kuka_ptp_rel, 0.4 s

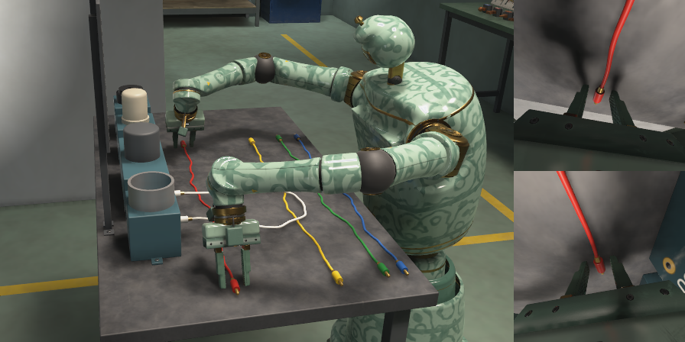R joints 115 35 -105 69 -141 119 -99, 647 -355 15, 1 -41 -91, 100 1 0, 38. L joints 120 39 -114 68 -132 111 -98, 643 403 15, 0 41 -91, -100 -1 0, 38. Torso joints 181. Base. Camera 873 1456 754, -23 -88 -41, -97 23 3

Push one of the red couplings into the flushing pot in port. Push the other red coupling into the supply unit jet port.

R: PTP_REL {A1 0.00, A2 0.07, A3 0.04, A4 0.08, A5 -0.02, A6 0.03, A7 0.23}
R: GRIP(0.0)
L: PTP_REL {A1 0.08, A2 0.06, A3 -0.03, A4 0.10, A5 -0.02, A6 0.04, A7 0.01}
L: GRIP(0.4)
